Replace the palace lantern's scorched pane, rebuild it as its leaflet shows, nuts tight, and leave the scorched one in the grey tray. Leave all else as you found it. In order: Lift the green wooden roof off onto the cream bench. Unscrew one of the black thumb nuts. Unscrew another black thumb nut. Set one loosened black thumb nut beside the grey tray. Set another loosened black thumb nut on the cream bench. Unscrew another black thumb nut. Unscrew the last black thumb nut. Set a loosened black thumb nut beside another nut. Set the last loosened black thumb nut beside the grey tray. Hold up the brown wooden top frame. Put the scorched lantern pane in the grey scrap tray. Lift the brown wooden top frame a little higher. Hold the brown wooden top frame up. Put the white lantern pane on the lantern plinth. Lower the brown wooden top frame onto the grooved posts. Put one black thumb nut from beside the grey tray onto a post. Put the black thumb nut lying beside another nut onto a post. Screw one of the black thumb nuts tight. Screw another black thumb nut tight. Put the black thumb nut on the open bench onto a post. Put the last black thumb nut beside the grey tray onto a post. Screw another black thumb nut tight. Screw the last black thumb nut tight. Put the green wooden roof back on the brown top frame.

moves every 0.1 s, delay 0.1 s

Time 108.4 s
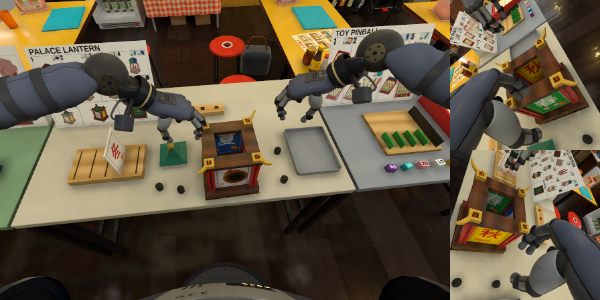C556 R544608346500600501406500534039t515520624i524573625m506573625r490540566l479539559e625559284 L478613339499600499402499479055t515488625i524418625m506418626r490459566l479460559e388563300 E500556

R494499480499504501500e507499489 L527503508501506499500
R497500489e503498495 L513501503
R499500496500500500500e501498499 L503500500500501500500
hold
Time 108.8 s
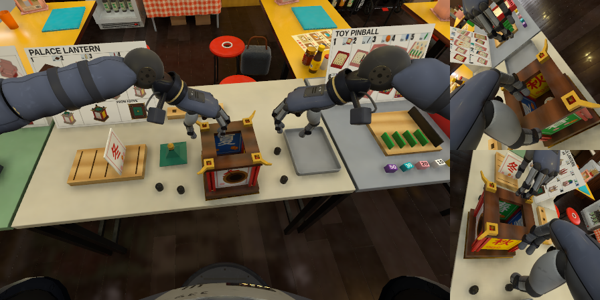C556 R542608338500600500408500538039t515520624i524573625m506573625r490540566l479539559e626558281 L488614341500600500401500486055t515488625i524418625m506418626r490459566l479460559e394564304 E500556

hold
L500500500
hold
hold
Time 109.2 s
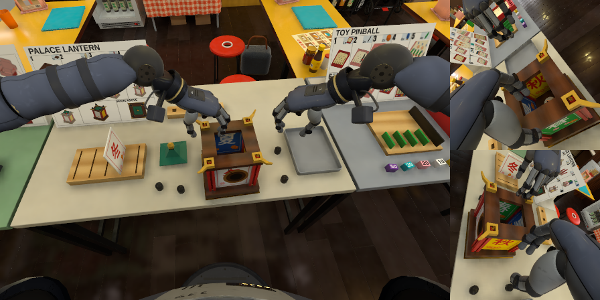C556 R542608339500600500407500538039t515520624i524573625m506573625r490540566l479539559e627558281 L488614341500600500401500487055t515488625i524418625m506418626r490459566l479460559e394564304 E500556

L500501499
hold
hold
hold
L500509500
